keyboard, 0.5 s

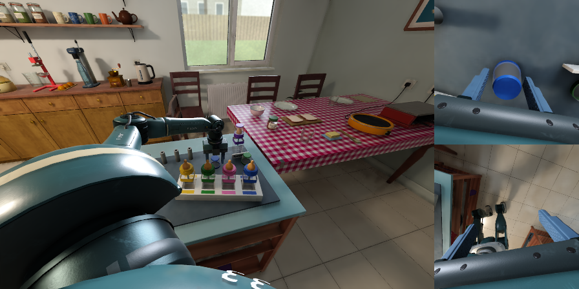R 453 56 -35, 0 100 0, 69 0 -72, 110. L -10 498 539, 0 100 0, 99 0 13, 62. Base. Head 46 36. Camera 532, 0 59 81, 100 0 0

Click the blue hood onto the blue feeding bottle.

L> a1 f13 w2 e1
